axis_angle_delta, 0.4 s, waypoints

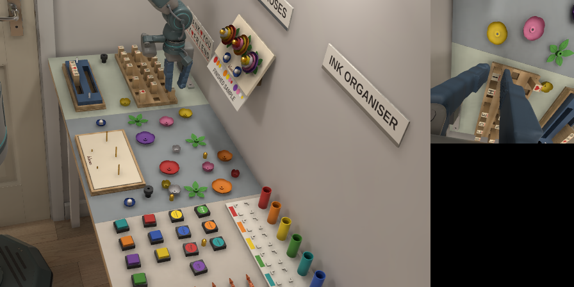R 669 -149 921, 0 0 -100, -96 28 0, 26. Base. Camera -222 -1349 1886, 54 57 -62, 79 -60 13

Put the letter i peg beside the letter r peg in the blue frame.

position: 0.1 0.2 -2.7; rotation: -0.10 -0.22 -0.97 0.5
base: 0.0 0.0 0.0
